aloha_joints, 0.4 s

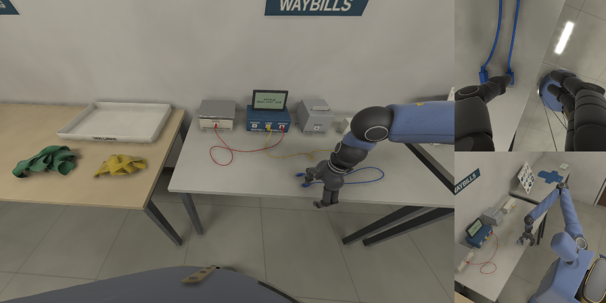R joints 112 51 -124 136 -67 -5 -34, 539 -267 28, 4 1 -100, -92 -40 -5, 72, tips 0 -48 177, 15 47 178, -15 47 178. Torso joints 622. Base. Camera 134 12 637, 66 16 -73, 22 -97 0
[1.950, 0.893, -2.172, 2.368, -1.178, -0.090, -0.586, 0.48, 0.000, -0.048, 0.177, 0.015, 0.047, 0.178, -0.015, 0.047, 0.178, 0.622, 0.000, 0.000, 0.000]

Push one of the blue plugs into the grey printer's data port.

[1.965, 0.876, -2.147, 2.349, -1.188, -0.055, -0.580, 0.48, 0.000, -0.049, 0.177, 0.015, 0.047, 0.178, -0.015, 0.046, 0.178, 0.622, 0.000, 0.000, 0.002]
